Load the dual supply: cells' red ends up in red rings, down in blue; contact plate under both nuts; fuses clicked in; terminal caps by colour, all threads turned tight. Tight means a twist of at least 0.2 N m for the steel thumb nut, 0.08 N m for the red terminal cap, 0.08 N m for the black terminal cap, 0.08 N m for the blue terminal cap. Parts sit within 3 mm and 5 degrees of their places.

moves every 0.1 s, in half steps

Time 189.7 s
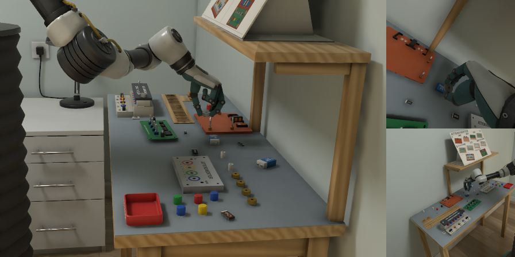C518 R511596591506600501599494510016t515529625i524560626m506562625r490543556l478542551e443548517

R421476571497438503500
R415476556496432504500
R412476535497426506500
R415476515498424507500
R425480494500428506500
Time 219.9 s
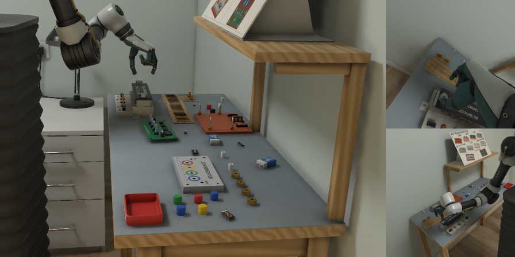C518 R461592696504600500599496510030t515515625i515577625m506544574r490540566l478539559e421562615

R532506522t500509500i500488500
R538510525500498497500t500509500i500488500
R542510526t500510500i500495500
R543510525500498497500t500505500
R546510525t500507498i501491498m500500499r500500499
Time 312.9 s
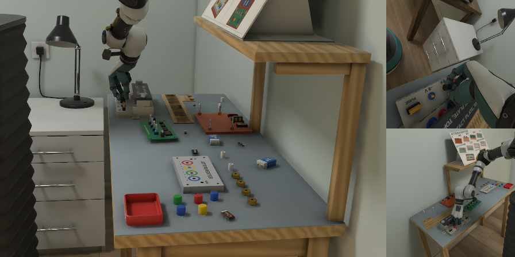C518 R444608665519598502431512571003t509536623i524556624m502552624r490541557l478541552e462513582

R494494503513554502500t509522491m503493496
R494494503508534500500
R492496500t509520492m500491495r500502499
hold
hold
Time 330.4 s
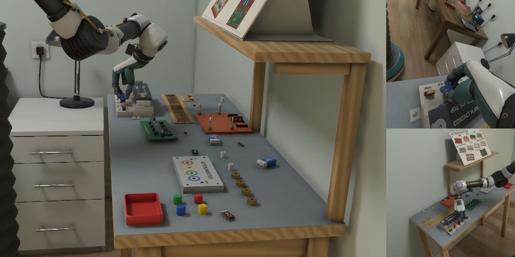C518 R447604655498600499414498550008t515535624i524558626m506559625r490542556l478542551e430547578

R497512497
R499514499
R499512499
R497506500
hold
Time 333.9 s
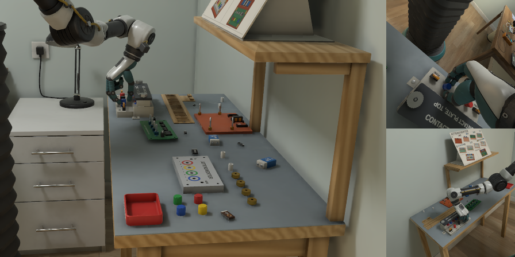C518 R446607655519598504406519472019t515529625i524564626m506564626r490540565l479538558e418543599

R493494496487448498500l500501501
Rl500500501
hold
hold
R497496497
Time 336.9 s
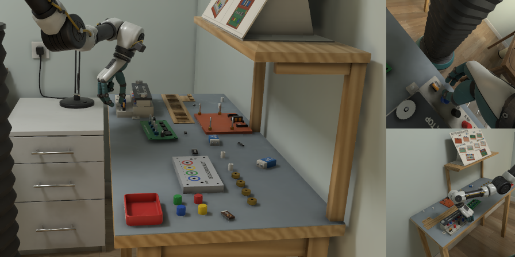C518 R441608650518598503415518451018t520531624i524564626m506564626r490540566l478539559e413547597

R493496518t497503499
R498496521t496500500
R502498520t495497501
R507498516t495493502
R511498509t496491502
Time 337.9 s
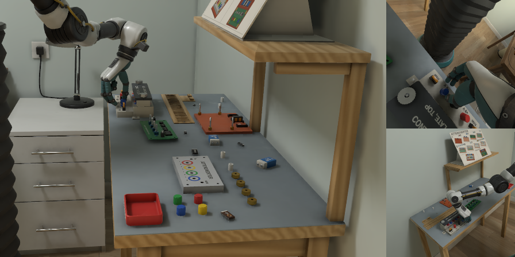C518 R443608653518598504415518451025t507523625i524564626m506564626r490540566l478539559e413543602

R499498470t509500501
R492498472t511505500
R485498478t511511499
R480496491t507514498
R480496505t502512498
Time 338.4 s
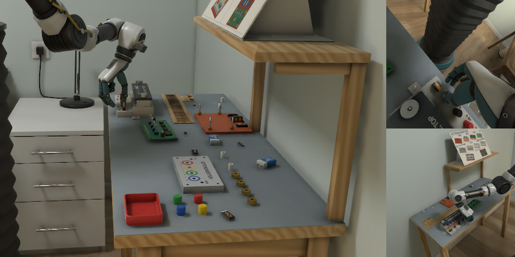C518 R442608649519598503415518451022t520527625i524564626m506564626r490540566l478539559e413547596

R486498514t499508498
R493498518t497503499
R498496521t496499500
R502496520t494495502
R508496517t493492502
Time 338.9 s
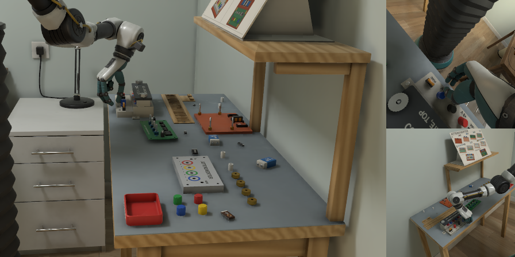C518 R440608654518598503415517451010t517539622i524564626m506564626r490540566l478539559e412544601

R513498510t494489503
R516498502t497488503
R513498490t499491502
R510496482t501493501
Rt503497500
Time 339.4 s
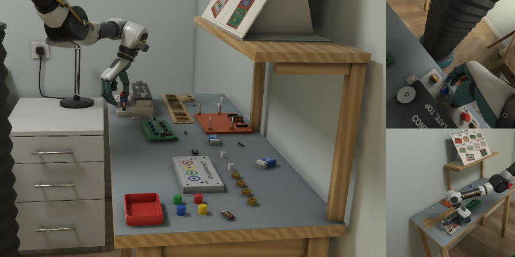C518 R443609654518598503415517451025t509524625i524564626m506564626r490540566l478539559e413542603

R502496490t505500500
Rt507503500
Rt507505500
Rt508507499
Rt507508499
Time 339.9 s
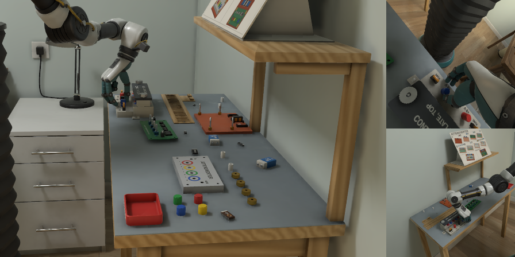C518 R443609654518598503415518451026t512523625i524564626m506564626r490540566l478539559e414542602

Rt507510499
R497496486t507511498
R498496477t507512498
R492496472t507513497
R485496473t506515497
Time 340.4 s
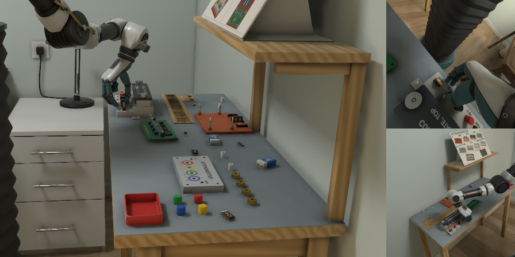C518 R444608650519598503415518451020t520529624i524564626m506564626r490540566l478539559e414545598

R480496485t501513497
R483496497t498504499
R486498508t495496501
R488498514t495493502
R493496518
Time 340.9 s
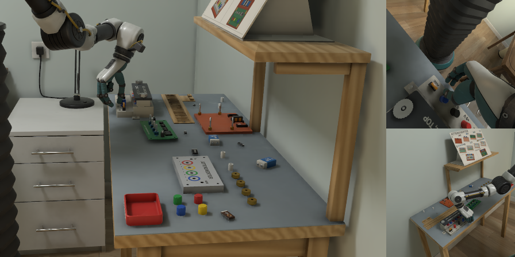C518 R440609651518598502415517451014t518535623i524564626m506564626r490540566l478539559e412546598

R497496520
R501496521t496492502
R507496519t495490502
R514498512t496488502
R517498503t498488502
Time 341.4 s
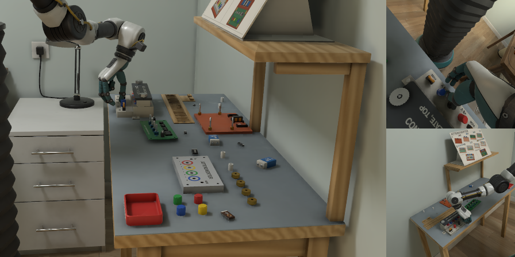C518 R441609655518598503415517451019t512530624i524564626m506564626r490540566l478539559e412542603

R514496492t501492501
R509496483t502495501
R503496477t503501500
R500496475t504504500
R495496474t505507500
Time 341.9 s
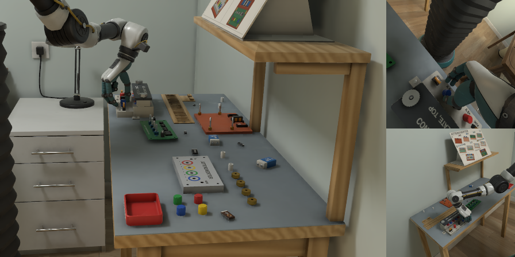C518 R444608652519598503415518451030t511519626i524564626m506564626r490540566l478539559e414544600

R488496476t507511499
R482498484t505514498
R479498493t502515497
R481496507t500510498
R486496514t499504499
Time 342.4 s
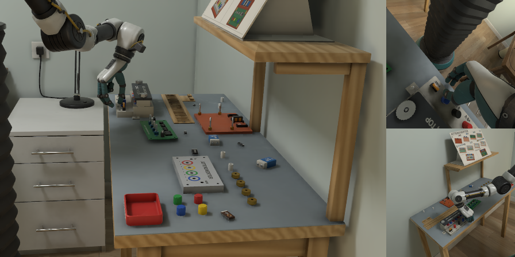C518 R440608650518598503415517451014t518534623i524564626m506564626r490540566l478539559e413547596

R493496518t498498501
R497496520t497495501
R502496520t497493502
R507496519t496490502
R513498510t497489502
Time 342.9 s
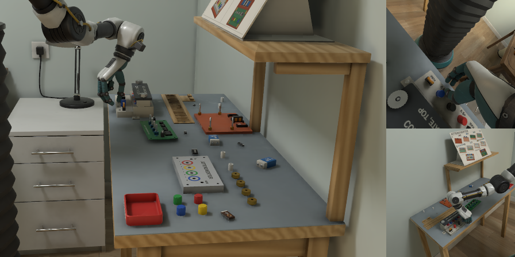C518 R440608655518598503415517451014t514535623i524564626m506564626r490540566l478539559e412543603

R516498502t498488502
R514498492t500491502
R512496483t502493501
R505496476
R502496473t505501500
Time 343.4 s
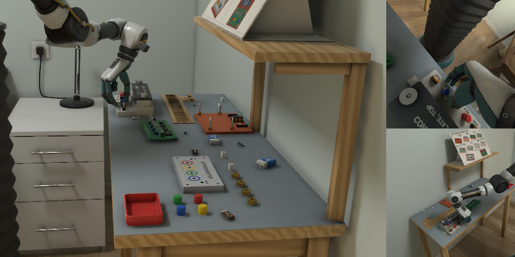C518 R443609653518598503415518451029t510520625i524564626m506564626r490540566l478539559e413543601

R496496473t506504500
R489496477t507509499
R482498484t506512499
R480498494t503514498
R480496505t500512498
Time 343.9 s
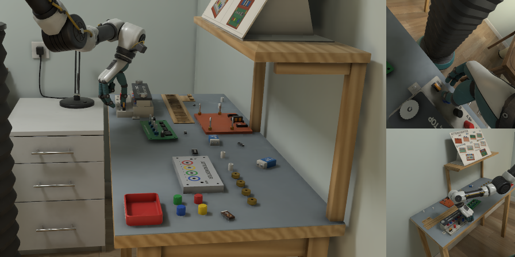C518 R442609649519598503415518451021t519527625i524564626m506564626r490540566l478539559e413547596

R486496514t498508498
R493496518t497504499
R497496520t497499500
R501496518t496495501
R507496516t497493502
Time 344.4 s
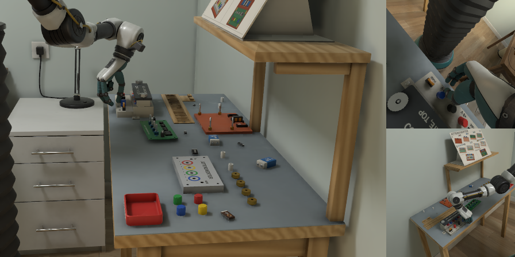C518 R440609654518598503415517451012t515537622i524564626m506564626r490540566l478539559e412544601

R511498509t498491502
R514498500t499491502
R524494496t500492502
R531490495t502493502
R526492495t504495501
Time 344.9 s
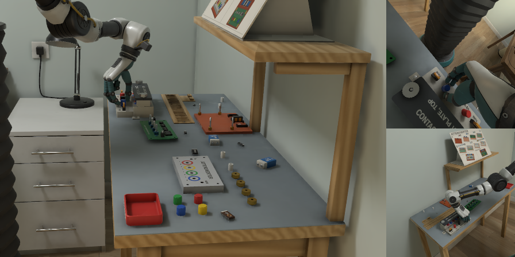C518 R445608655519598503415517451022t513527625i524564626m506564626r490540566l478539559e414539605

R509494497t503500500
Rt501503499
hold
hold
Rt500502500
Rt500501500
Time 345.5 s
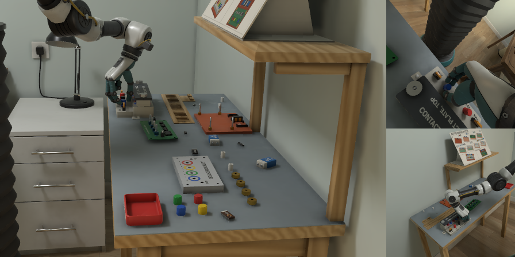C518 R446608655518598503415517451019t515529624i524564626m506564626r490540566l478539559e415538606

R499498496
hold
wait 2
Rt500505500i499494500m500494500
hold
Rt500505500i500494500m500494500
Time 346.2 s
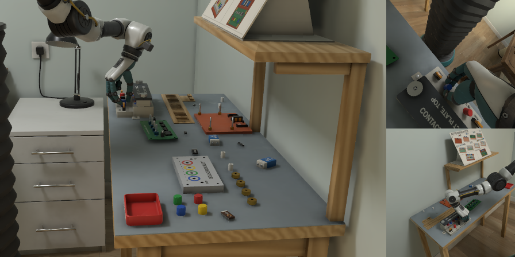C518 R446608655518598503415517451013t515532625i524560626m506560626r490540566l478539559e415538605

Rt500501500m500498499
Rt500509497i499495498m500495497r500501499l501500499
Rt502519493i498491496m499491495r500500497l501501498
Rt503526489i497488495m499487494l501500497
Rr500500497l501500497
R496494499504514499500r500500497
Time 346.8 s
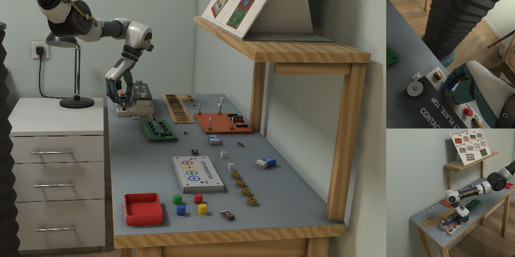C518 R446608655518598503415517451008t516535624i523557625m506559625r490540563l479539557e415538605

R496494499511548500500t501519493i499491497m500489495r500500497l500500498
R494496497516578502500t501517494i499492497m500490495r500500497l500500498
R496494499518592502500r500500497l500500498
R496494499518592502500t503519493m499489495r500500497l500501498
R497494500518594502500t506522492m499487494r500501497l500501498
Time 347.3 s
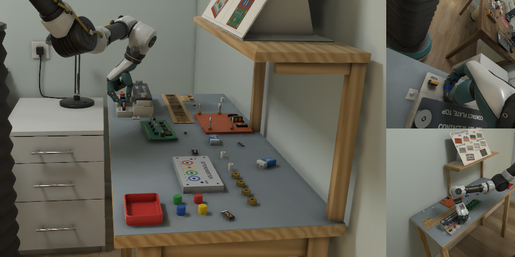C518 R446608654519598503403519513008t511534624i524556624m507560626r491540559l479539553e422549585

R497494500520594503500t508523491i498493497m498486493
R497494500520592503500t510525490i498492497m498485493l500501499
R497494503517580503500r499501499
R499492504510544502500t511524490l500501499
R499492504504516499500r499501499l500501499
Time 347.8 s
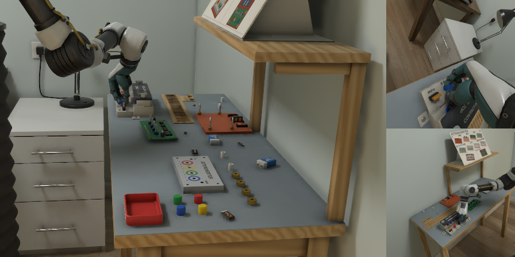C518 R446608654518598503434510574006t510535623i524554624m505559626r490541557l478541551e424556564

hold
Rt513524490m500485492r500502499
Rt508515495i499497499m500491496r500501500
Rt501503500i500499500m500498500r500499500
Rt500498500i500502500m500502500
Rt500497500i500504500m500504500
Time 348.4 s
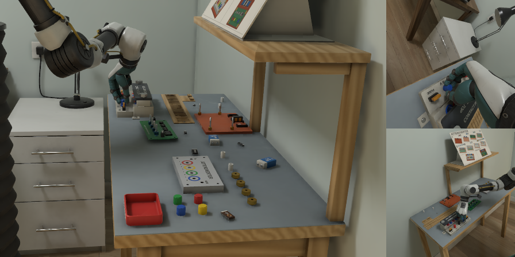C518 R446608654518598503435510575010t509533624i524555624m505561626r490541556l478542551e423556564

Rt502493499i500509500m500508499r500500502l500499501
Rt504488500i501517501m500511500r500499504l501498503
Rt505489500i499515500m501508499r500501505l501498505
Rt504495501i499508501r500499506l500499503
hold
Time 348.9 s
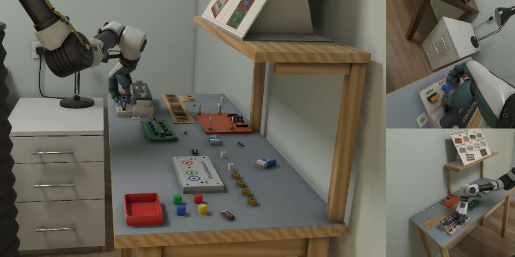C518 R446608655519598503435510575036t514521624i524572625m506572625r490540562l478539555e423556564

Rr500499504l500500503
R499496499i500499500
R499490499
R497476497r500500501l501500502
R494450497500502500500
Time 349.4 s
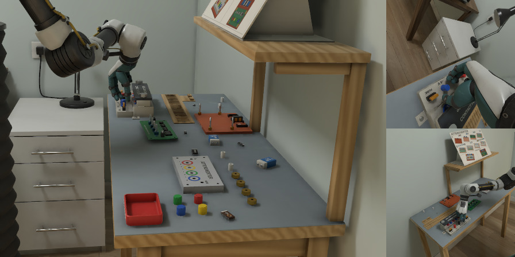C518 R446605654519598503435510575035t515522624i524571625m506572625r490540566l479539559e424556564

R490428493500512503500
R481414483498530510500
R469414474500544517500
R461428474501544521500
R461448477501534521500
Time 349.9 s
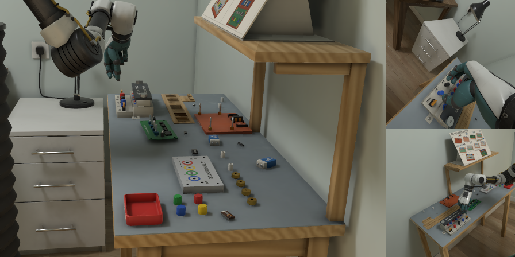C518 R439585649507600500458503591035t515522624i524571625m506572625r490540566l479539559e431553554

R468466484501522518500
R479480493501512513500
R489492497
hold
hold
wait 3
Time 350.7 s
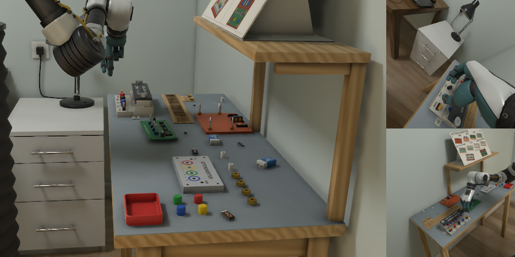C518 R435582648500600500465500594035t515522624i524571625m506572625r490540566l479539559e433551549

R500498503
hold
hold
hold
hold
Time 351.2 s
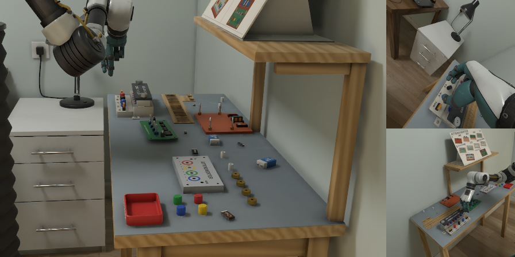C518 R436582648500600500465500594035t515522624i524571625m506572625r490540566l479539559e433551549

hold
hold
hold
hold
hold
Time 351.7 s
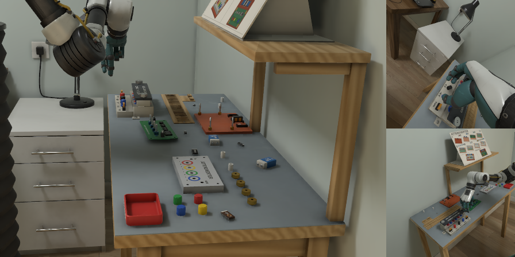C518 R436582648500600500465500594035t515522624i524571625m506572625r490540566l479539559e433551549

done
